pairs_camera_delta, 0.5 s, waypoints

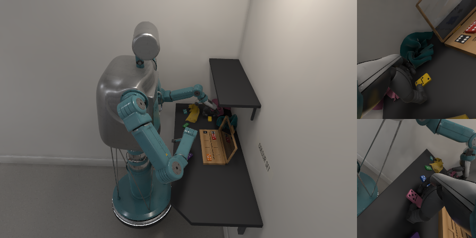R 44 170 1354, -2 79 62, 4 -62 79, 22, tips 17 21 106, 17 73 107, 6 44 74. L 225 -17 1559, -3 79 61, -100 -7 5, 22, tips 17 -21 106, 17 -73 108, 6 -44 74. Base. Camera 961, 3 -79 -61

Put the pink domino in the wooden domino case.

R: position x=+0 y=+0 z=-1 rotation rx=-0.1 ry=+0.1 rz=+0.1 grip=-7 thumb thumb_x=+0 thumb_y=+5 thumb_z=+0 index index_x=+0 index_y=-5 index_z=+1 middle middle_x=+0 middle_y=+0 middle_z=+0 | L: position x=+0 y=+0 z=+0 grip=+1 thumb thumb_x=+0 thumb_y=+0 thumb_z=+0 index index_x=+0 index_y=+0 index_z=+0 middle middle_x=+0 middle_y=+0 middle_z=+0 | base forward=+0 left=+0 turn_left=+0.0
